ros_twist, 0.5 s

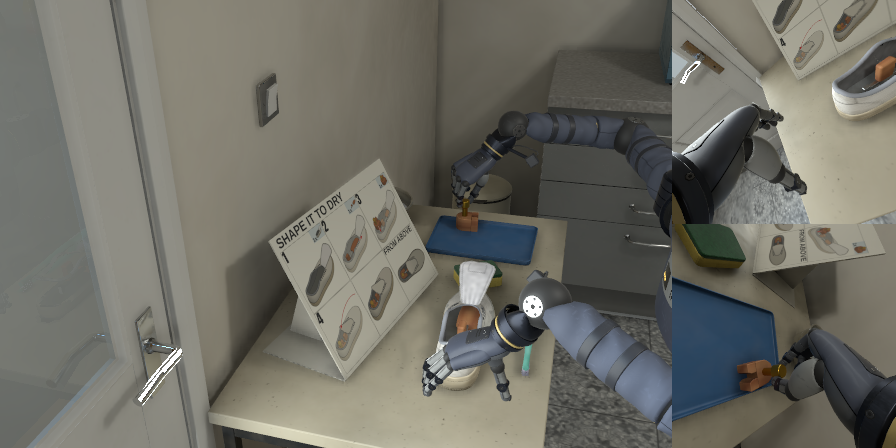R 530 -408 78, 21 -22 -95, 72 69 0, 8, tips 15 29 124, 15 60 126, 7 44 64, -10 42 57, -22 41 52. L 490 333 111, 0 -2 -100, -99 14 0, 96, tips 15 13 123, 21 -106 124, 4 -106 125, -13 -107 122, -28 -105 102. Camera 485 1271 905, 19 -86 -47, -98 -20 -4

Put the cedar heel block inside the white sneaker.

right_twist: {linear: {x: -0.011, y: 0.012, z: 0.046}, angular: {x: 0.00, y: 0.00, z: 0.00}}
right_gripper: {position: 0.000}
right_thumb: {thumb_x: 0.000, thumb_y: 0.000, thumb_z: 0.000}
right_index: {index_x: 0.000, index_y: 0.000, index_z: 0.000}
right_middle: {middle_x: 0.000, middle_y: 0.000, middle_z: 0.000}
right_ring: {ring_x: 0.000, ring_y: 0.000, ring_z: 0.000}
right_little: {little_x: 0.000, little_y: 0.000, little_z: 0.000}
left_twist: {linear: {x: 0.000, y: 0.000, z: 0.000}, angular: {x: 0.00, y: 0.00, z: 0.00}}
left_gripper: {position: 0.096}
left_thumb: {thumb_x: 0.000, thumb_y: 0.000, thumb_z: 0.000}
left_index: {index_x: 0.000, index_y: 0.000, index_z: 0.000}
left_middle: {middle_x: 0.000, middle_y: 0.000, middle_z: 0.000}
left_ring: {ring_x: 0.000, ring_y: 0.000, ring_z: 0.000}
left_little: {little_x: 0.000, little_y: 0.000, little_z: 0.000}
